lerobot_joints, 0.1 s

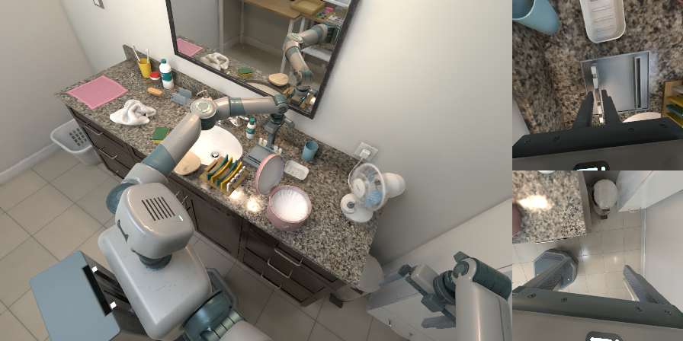R joints -15 129 14 96 127 -83 14, 509 -513 253, 0 0 -100, 0 -100 0, 128. L joints 98 27 -101 56 100 -88 -47, 781 273 62, 0 1 -100, -97 -26 -1, 20. Torso joints 620. Base. Camera 62 -258 984, 47 39 -80, 74 -67 10
{"right_j1.pos": -14.7, "right_j2.pos": 129.2, "right_j3.pos": 14.4, "right_j4.pos": 95.7, "right_j5.pos": 127.4, "right_j6.pos": -82.9, "right_j7.pos": 13.6, "right_grip.pos": 100, "left_j1.pos": 98.4, "left_j2.pos": 26.7, "left_j3.pos": -100.9, "left_j4.pos": 55.8, "left_j5.pos": 99.7, "left_j6.pos": -88.2, "left_j7.pos": -46.6, "left_grip.pos": 16, "t1.pos": 620.1, "forward.pos": 0.0, "left.pos": 0.0, "turn_left.pos": 0.0}

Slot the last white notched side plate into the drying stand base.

{"right_j1.pos": -14.7, "right_j2.pos": 129.2, "right_j3.pos": 14.3, "right_j4.pos": 95.7, "right_j5.pos": 127.4, "right_j6.pos": -82.9, "right_j7.pos": 13.6, "right_grip.pos": 100, "left_j1.pos": 99.0, "left_j2.pos": 26.8, "left_j3.pos": -100.8, "left_j4.pos": 56.0, "left_j5.pos": 99.8, "left_j6.pos": -88.7, "left_j7.pos": -46.5, "left_grip.pos": 16, "t1.pos": 620.1, "forward.pos": 0.0, "left.pos": 0.0, "turn_left.pos": 0.0}
